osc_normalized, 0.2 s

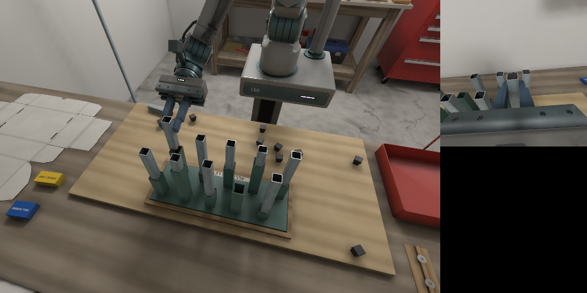R 579 -222 228, 95 0 -32, 0 -100 0, 19. Base. Camera 873 -30 559, -61 -16 -77, -24 97 -1

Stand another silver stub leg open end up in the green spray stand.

[-0.004, 0.000, -0.024, 0.000, 0.000, 0.000, 1.00, 0.000, 0.000, 0.000]
